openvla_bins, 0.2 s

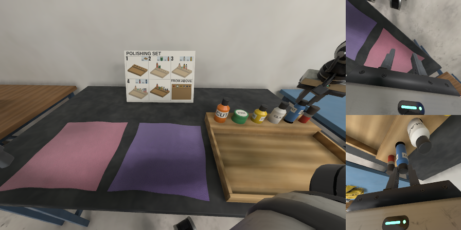R 520 -56 454, 27 51 82, -76 -41 51, 24. L -337 89 203, 0 78 63, -91 26 -32, 44. Base. Head -24 39. Camera 398, 0 -78 -63

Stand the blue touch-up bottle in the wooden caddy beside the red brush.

127 132 130 128 128 128 0 128 128 128 128 128 128 102 128 128 128 128 128
